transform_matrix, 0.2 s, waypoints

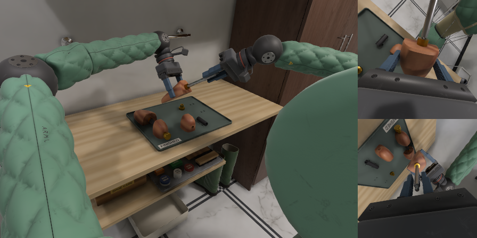R 691 -206 270, 59 58 -56, -9 74 67, 22. L 769 -126 185, -58 -17 -80, -56 80 23, 83. Base. Camera 58 206 546, 77 -37 -52, -41 -91 4
right matrix: -0.801 -0.090 0.592 0.691 0.346 0.738 0.580 -0.206 -0.489 0.669 -0.560 0.270; gripper: 0.022
left matrix: -0.600 -0.556 -0.575 0.769 -0.575 0.800 -0.174 -0.126 0.557 0.227 -0.799 0.185; gripper: 0.083
base: 0.000 0.000 0.000

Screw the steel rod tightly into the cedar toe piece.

right matrix: -0.672 -0.448 0.590 0.691 -0.038 0.816 0.577 -0.206 -0.739 0.366 -0.565 0.270
left matrix: -0.599 -0.556 -0.577 0.769 -0.575 0.800 -0.174 -0.126 0.558 0.227 -0.798 0.185; gripper: 0.073
